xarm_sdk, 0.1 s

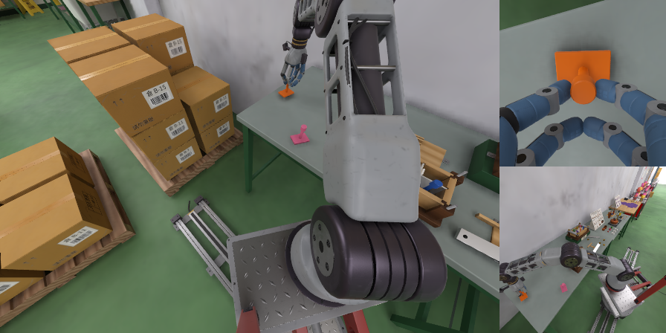R 1013 -181 80, 0 0 -100, 36 -93 0, 17, tips 19 -15 147, 18 17 147, -18 7 143, -18 -6 143. Base. Camera 292 175 519, 54 -12 -83, -21 -98 0
arm.set_servo_cartesian([1013.1, -181.2, 80.5, 179.8, -0.1, 20.9])
arm.set_gripper_position(114)
arm.move_thumb(18.6, -15.4, 146.7)
arm.move_index(18.4, 17.5, 146.6)
arm.move_middle(-18.4, 6.6, 142.8)
arm.move_ring(-18.4, -6.5, 143.0)
base.move(0.0, 0.0, 0.0)

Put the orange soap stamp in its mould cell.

arm.set_servo_cartesian([985.8, -189.7, 106.5, 179.8, -0.1, 17.4])
arm.set_gripper_position(16)
arm.move_thumb(18.6, -5.0, 142.7)
arm.move_index(18.4, 2.5, 141.6)
arm.move_middle(-18.4, 3.0, 141.3)
arm.move_ring(-18.4, -3.2, 141.7)
